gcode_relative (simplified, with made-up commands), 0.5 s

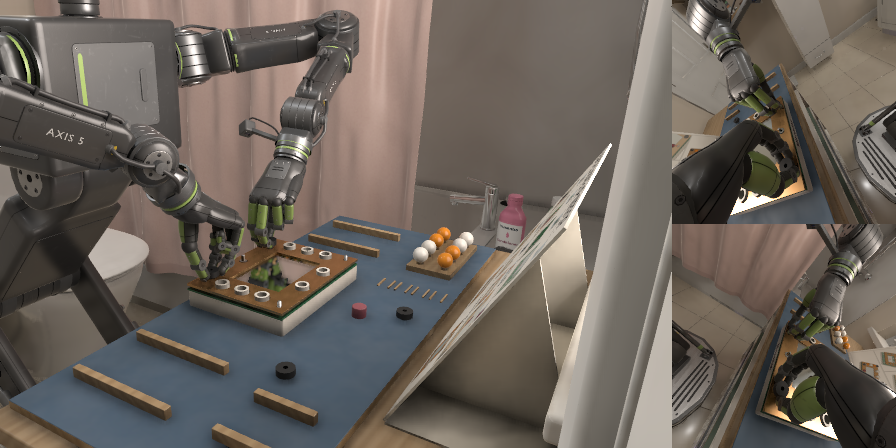R 352 -78 64, -1 1 -100, 12 99 0, 14, tips 9 33 123, 25 60 124, 6 63 125, -9 41 57, -21 41 52. L 351 72 64, 0 0 -100, -16 99 0, 13, tips 23 -33 123, 23 -61 124, 6 -61 124, -10 -41 58, -21 -40 52. Base. Camera 894 -661 423, -46 82 -34, 87 50 3

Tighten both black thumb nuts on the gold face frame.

T1 G91 G1 X0.3 Y0.2 Z-0.1 A-0.2 B-0.2 C-0.6 S0.3
T1 M100 (thumb) 1.5 -0.2 0.3
T1 M100 (index) 0.3 -0.8 -0.5
T1 M100 (middle) -0.1 0.5 0.1
T1 M100 (ring) -0.8 1.4 -1.2
T2 G91 G1 X0.2 Y0.4 Z0.3 A-0.1 B-0.1 C-0.6 S0.0
T2 M100 (thumb) -3.9 0.8 0.0
T2 M100 (index) 0.2 -1.0 0.9
T2 M100 (ring) 0.1 -0.9 -0.8
T2 M100 (little) -0.4 -1.1 -1.1
